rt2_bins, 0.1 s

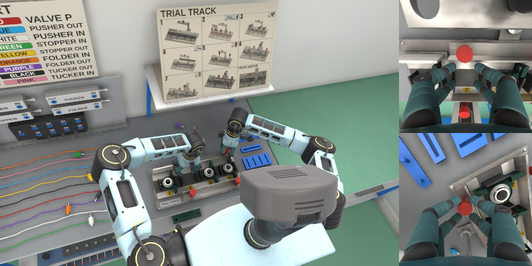R 459 -186 65, -7 0 -100, -90 43 6, 14, tips 19 -15 131, 19 15 131, -19 15 131, -19 -15 131. L 416 10 65, 0 0 -100, 0 -100 0, 31, tips 19 23 131, 19 -24 131, -19 -26 132, -19 24 131. Base. Camera -2 256 1107, 46 -29 -84, -30 -94 15

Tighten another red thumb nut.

0 128 128 128 128 128 128 221 128 128 128 128 128 128 128 128 128 128 128 128 130 129 128 128 128 128 200 128 127 128 128 131 127 128 132 127 128 125 127 128 128 128
